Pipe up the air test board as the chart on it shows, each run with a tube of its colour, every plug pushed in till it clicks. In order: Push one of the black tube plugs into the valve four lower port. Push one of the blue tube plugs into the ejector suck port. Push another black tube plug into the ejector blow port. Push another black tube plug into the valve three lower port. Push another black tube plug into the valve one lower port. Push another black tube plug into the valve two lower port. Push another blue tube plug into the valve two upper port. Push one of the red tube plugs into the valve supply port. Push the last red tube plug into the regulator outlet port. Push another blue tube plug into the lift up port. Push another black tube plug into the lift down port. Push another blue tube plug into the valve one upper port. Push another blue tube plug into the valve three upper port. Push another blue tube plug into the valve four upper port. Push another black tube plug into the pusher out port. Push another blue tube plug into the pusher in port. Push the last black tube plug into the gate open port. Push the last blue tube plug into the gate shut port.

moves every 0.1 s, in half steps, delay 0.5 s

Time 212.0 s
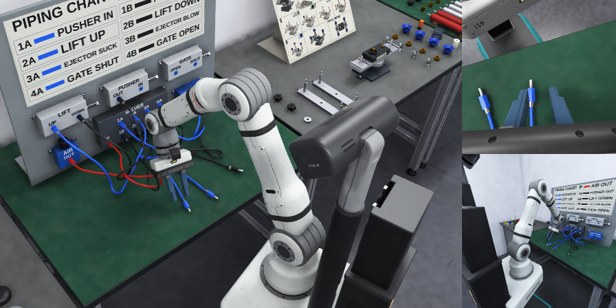C543 R477797510525586456412500452029e516686491

hold
hold
R500502500500500500472
hold
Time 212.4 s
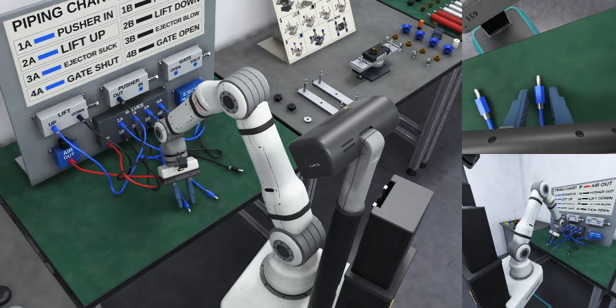C543 R480806511522587456411500455029e515687494

hold
hold
hold
hold
hold
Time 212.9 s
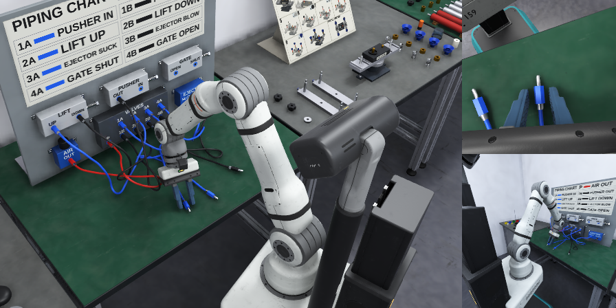C543 R480807511522587456411500455024e515688495

R501500502
R501486502
R500460500
R496430508500514500500
R490406524500536500500
R485402542500556500500
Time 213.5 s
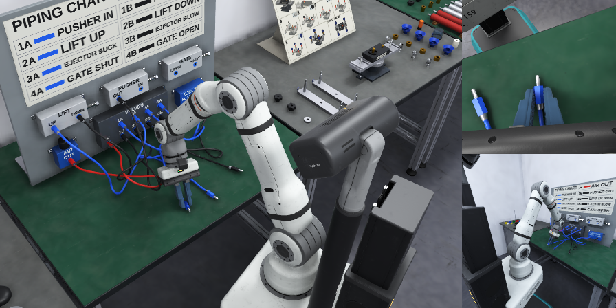C543 R480807511522587456411500455013e515688495

R479408548500568500500
R478420549499572498500
R479426551500572500500
R479430551500572500500
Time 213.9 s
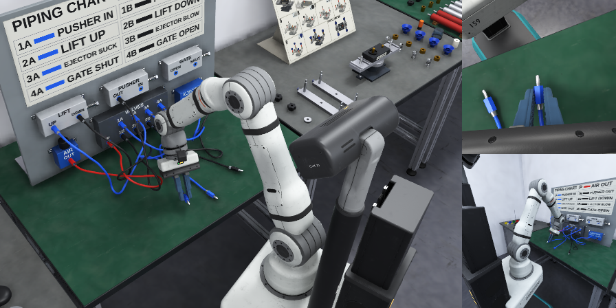C543 R480797512519587455408500461013e518685492

R479432551498572501500
R477438552498572501500
R477444552500570500500
R477450552501570502500
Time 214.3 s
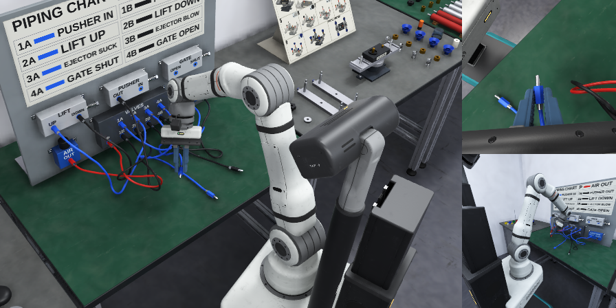C543 R475779522497587451400501508013e528681490

R479458551501572502500
R480464552500572500500
R480470552500572500500
R478476553500572500500
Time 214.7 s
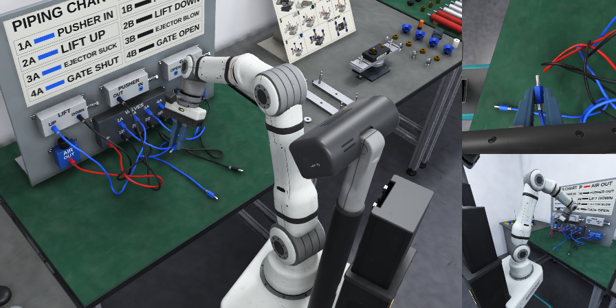C543 R471765533473587459417501556013e534678487

R480482552503572501500
R480486552502572499500
R480490552500572500500
R478492553501572502500
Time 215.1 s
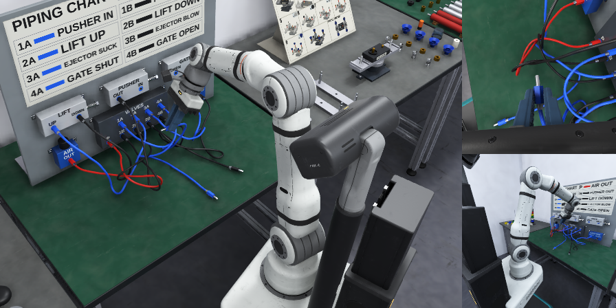C543 R466757543456587477455501589013e539677483

R477494555503572501500
R470498559502572499500
R461508567500572500500
R457518565500562500500
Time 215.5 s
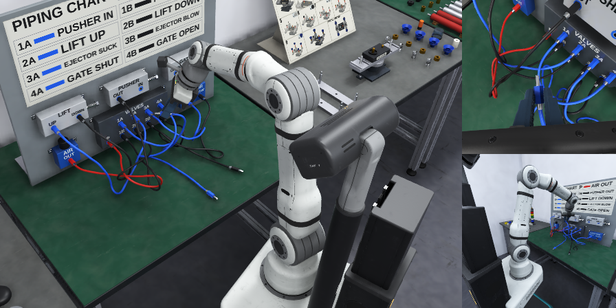C543 R462754554451587502505501600013e540676480

R462520550501544502500
R474516532501526502500
R488506515500512500500
hold
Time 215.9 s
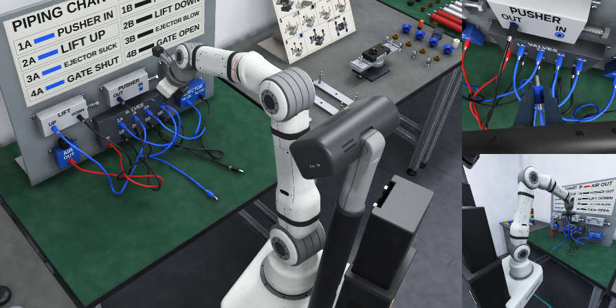C543 R456753566458587526553500585013e537676480

hold
hold
hold
hold
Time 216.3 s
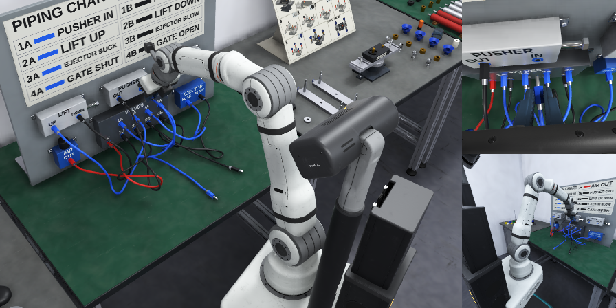C543 R449756575467587537574500567013e529680487

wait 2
R498500504
R496500508
R494500509499500498500
R494500509
R494498509499500498500
R492498510499500498500
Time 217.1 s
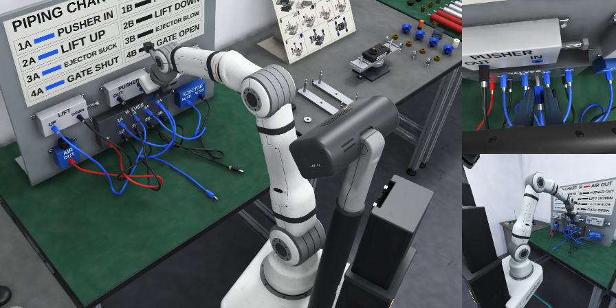C543 R449756575467587537575500566013e528680488

R492500510
R492500510
R494500509
R494498509
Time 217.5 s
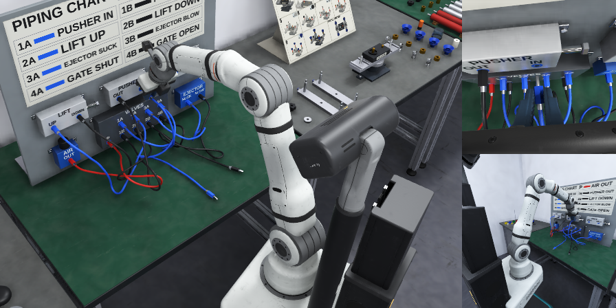C543 R448756577468587536575500566013e527681489

R491498508
R491500511
R490502509
R491502511
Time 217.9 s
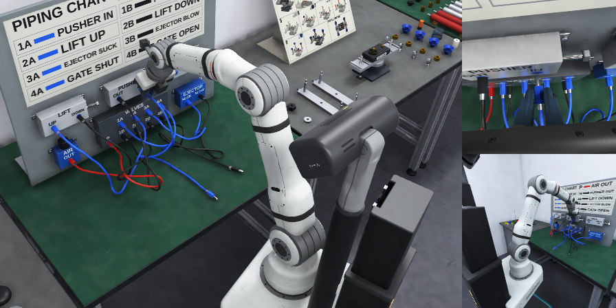C543 R446757579468588536575500567013e525682491

R491502511
R491502511
R487502513
R485502517
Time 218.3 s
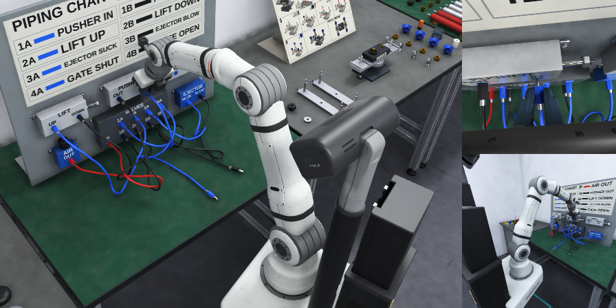C543 R445756581468588536575500566013e524683493

R483502518
R485502517
R483502521
R498504504500500500500
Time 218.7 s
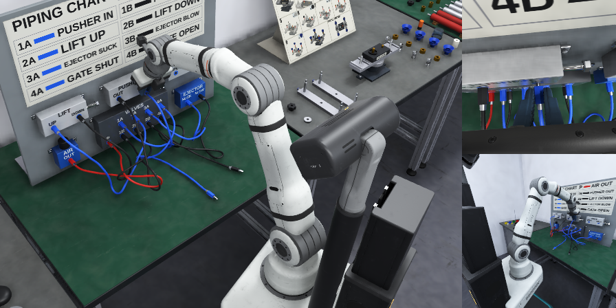C543 R444756582469588535575500567012e523684494

R496502505504500502500
hold
R496502505
hold
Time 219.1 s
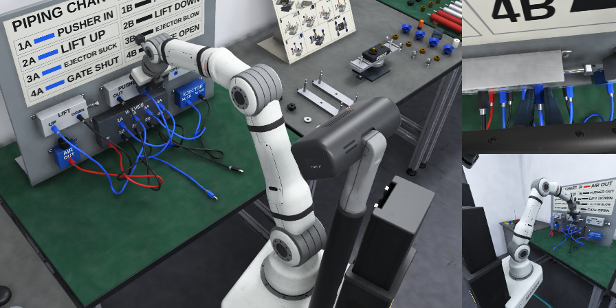C543 R443756583469589535575500566012e521685496

hold
R496502505502500503500
hold
hold
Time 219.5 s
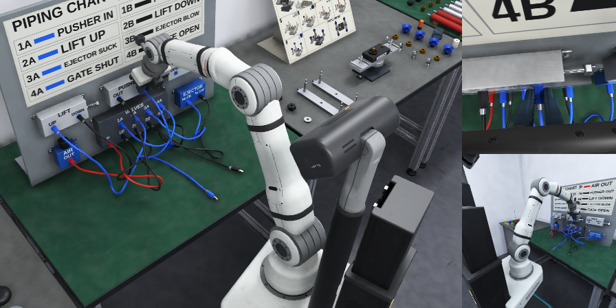C543 R443756583469588535575500566012e522685495

R498500501500500500500
hold
hold
hold
R500500500500500500500
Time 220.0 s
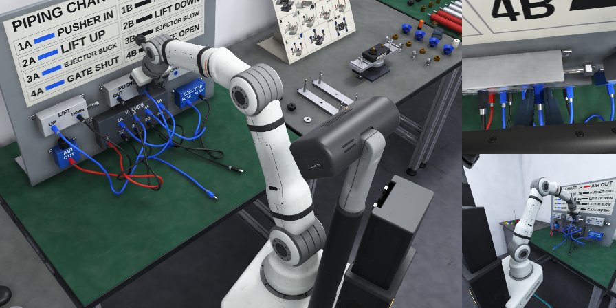C543 R443756583468588535575500567012e522685495

hold
hold
hold
R500500500500500500516
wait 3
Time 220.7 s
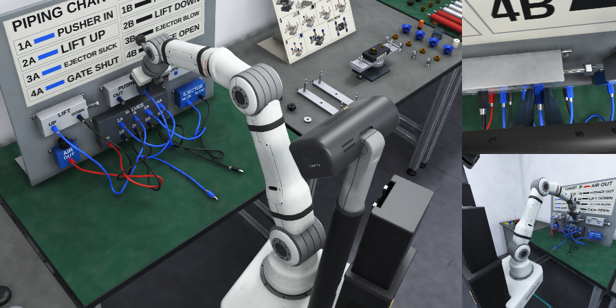C543 R443756583469588535575500566012e522685495

hold
R506488494503500501500
R515468483
R538454467501514502500
R565454456501536502500
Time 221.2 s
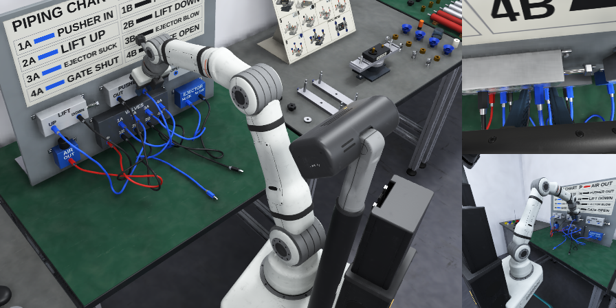C543 R443756583469588535575500566028e522685495

R580470453500556500500
R583488458500566500500
R579506466500572500500
R578512469502574499500
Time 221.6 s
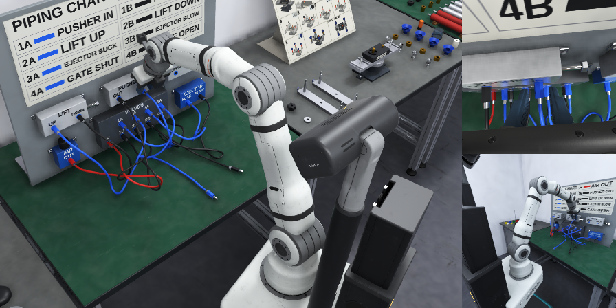C543 R445752580468588536575500566028e524683493

R576514470502574499500
R575518471500574500500
R574524474500574500500
R573530475499574498500
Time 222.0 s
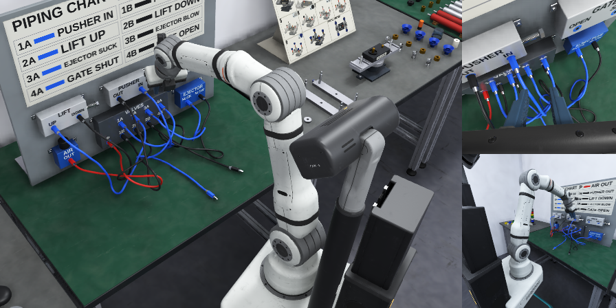C543 R461748572484587546595501532028e533677481

R569538477499572498500
R568546478501572497500
R567554481501574497500
R564562483499574498500
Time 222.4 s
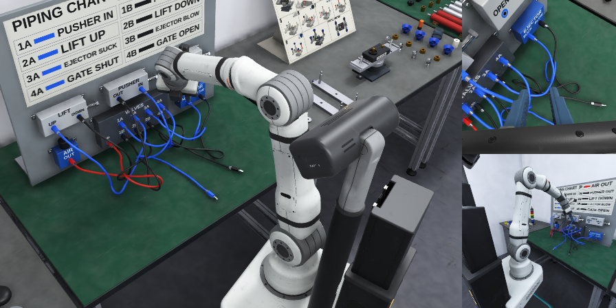C543 R476751566509587548598501480028e536676476

R560570486500572500500
R559578487502572499500
R556582486501572497500
R554582487499572498500
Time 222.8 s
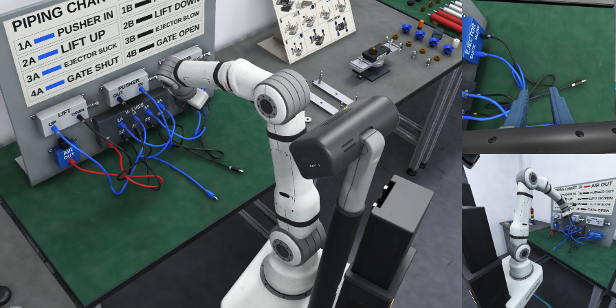C543 R491759561533587538575500434028e535676478

R555580489500572500500
R555580489500572500500
R547568490500562500500
R534550494500544500500
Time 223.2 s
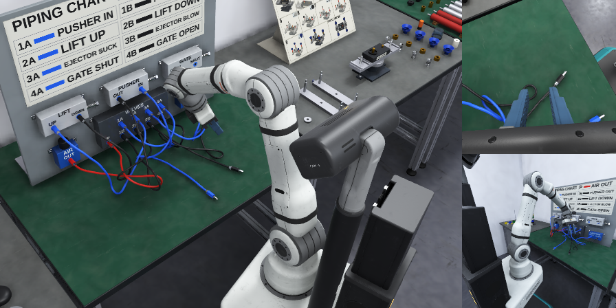C543 R503774558548586517533500405028e530679486

R519526497500524500500
R508510497500510500500
hold
hold
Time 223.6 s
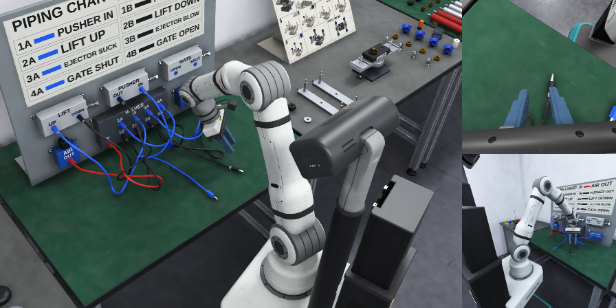C543 R514791556550586490482500402028e527684498

R499502498
R495514486502502503500
R492526474503506505500
R492540474503506505500
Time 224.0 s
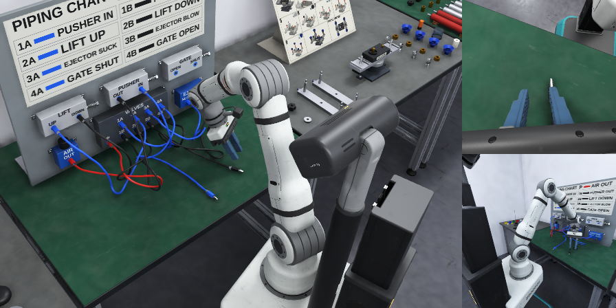C543 R518796555548586482466500406028e527687504

R495548482502504503500
R499544491
R501528497
R500514500
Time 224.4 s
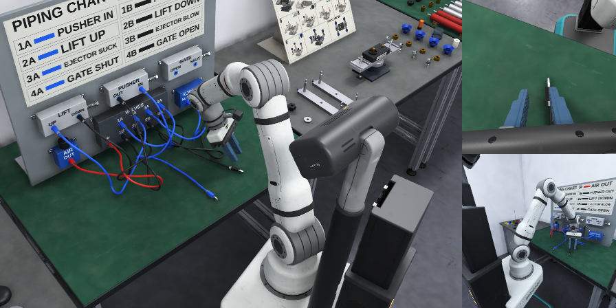C543 R517797554546587483465500406028e527687504

R500504500
hold
hold
R500502500500500500472
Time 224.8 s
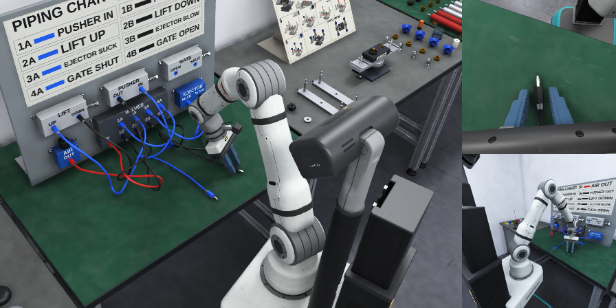C543 R517806550545588483463501407028e525688505

hold
hold
hold
hold
hold
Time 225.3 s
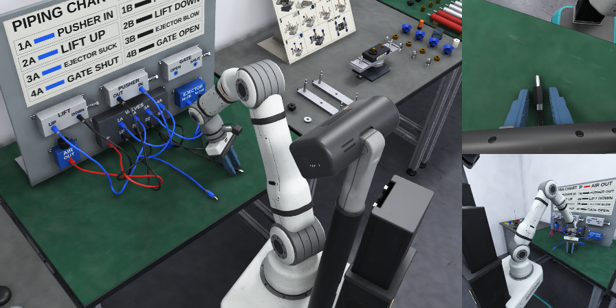C543 R517807550544588483463501407028e525689506

hold
hold
R501486502
R501462502
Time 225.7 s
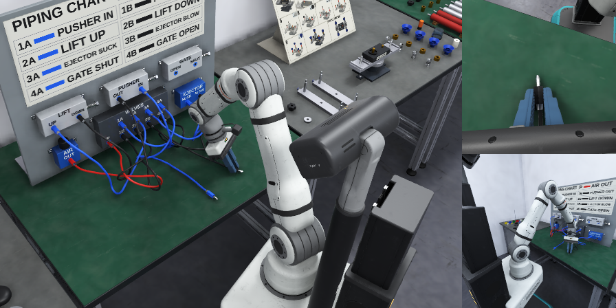C543 R516807550544588482463500407012e525689506

R496432505500490500500
R487408516500468500500
R476402528500448500500
R470408535499438498500
R470418537499434498500
R470426537499434498500
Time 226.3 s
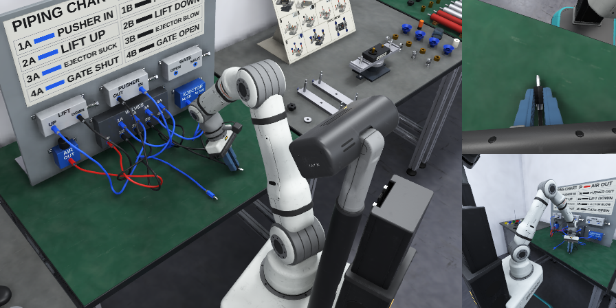C543 R517804550544588483463501407012e526688504

R470428537502434499500
R468432538502432499500
R470436537500432500500
R469444536500434500500
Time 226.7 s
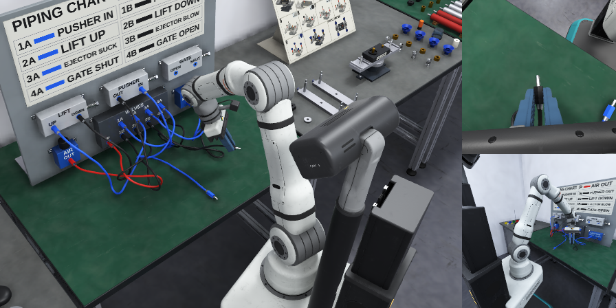C543 R512785555548588497493500400011e529682494

R469450536500434500500
R467456537502432499500
R470462537500432500500
R470468537500432500500
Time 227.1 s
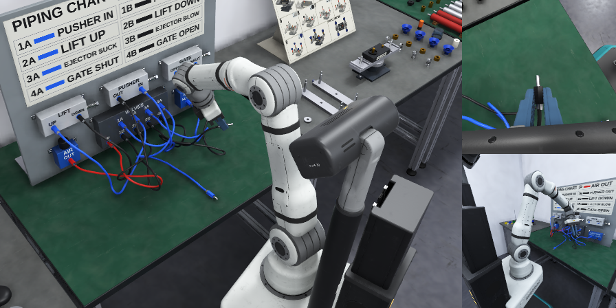C543 R506770563544587520540500408011e532679486

R469476536501432502500
R467482534501432502500
R469486536500434500500
R467490537500434500500
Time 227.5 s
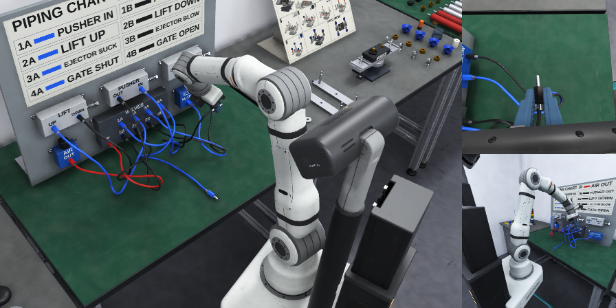C543 R499760570531587538578500437011e536677481

R465494538500432500500
R465494538501432502500
R460498544501432502500
R452508554502432499500
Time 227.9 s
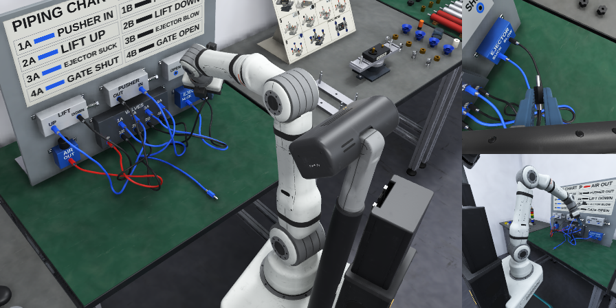C543 R493755578509587548598500481011e540675479

R450516555502442499500
R459520547500460500500
R474514530501476502500
hold
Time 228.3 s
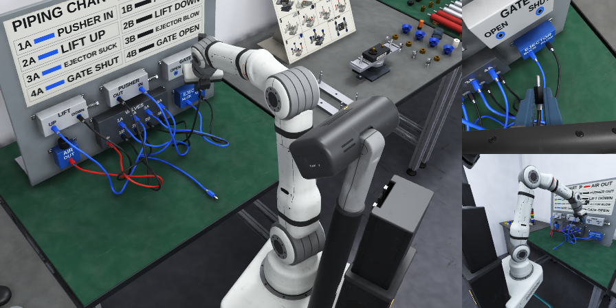C543 R485753586486587547596500528011e540676482

hold
hold
R500500500
R498500501499500498500
